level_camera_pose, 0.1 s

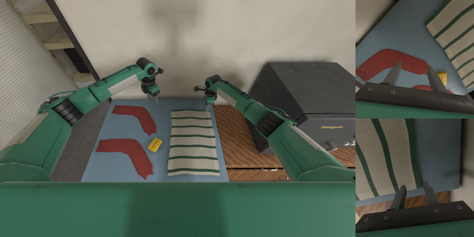R 201 687 590, 0 100 0, 3 0 100, 40. L -148 564 542, 0 100 -1, 65 -1 -76, 62. Base. Head 0 54. Camera 1568, 0 82 58, 100 0 0
R550672398500600500503500600040 L463641386500600499565499424062 B500500500 E500500

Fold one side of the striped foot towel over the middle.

L475651389501600499545499411053
